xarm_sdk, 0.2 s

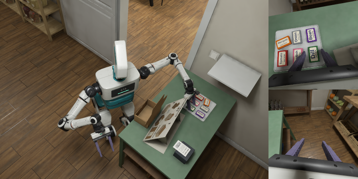R 516 -300 136, 71 0 -71, 0 -100 0, 80. L 415 555 37, 37 16 -91, 39 -92 0, 69. Base. Camera 1073 -485 1666, -51 32 -80, 45 89 7
right.set_servo_cartesian([515.6, -300.0, 135.8, -179.9, -44.9, 0.0])
right.set_gripper_position(533)
left.set_servo_cartesian([414.7, 554.6, 36.7, -179.9, -23.9, 22.6])
left.set_gripper_position(457)
base.move(0.0, 0.0, 0.0)

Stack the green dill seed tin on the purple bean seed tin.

right.set_servo_cartesian([515.5, -299.9, 136.0, -179.9, -44.9, 0.0])
left.set_servo_cartesian([415.5, 553.3, 23.9, -180.0, -24.2, 22.7])
base.move(-0.2, 0.0, 0.0)
